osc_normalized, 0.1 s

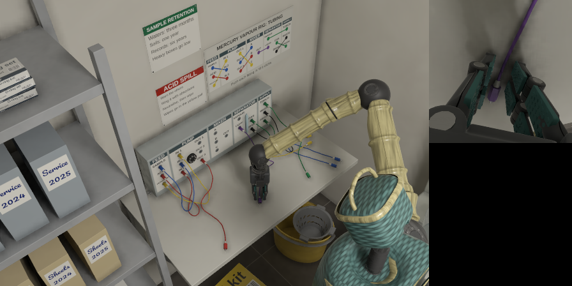R 659 -181 20, -4 3 -100, -69 -72 0, 26. Base. Camera -166 687 1539, 56 -44 -71, -67 -74 -7

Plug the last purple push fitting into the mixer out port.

[-0.004, 0.002, -0.003, 0.000, 0.000, 0.000, 1.00, 0.000, 0.000, 0.000]
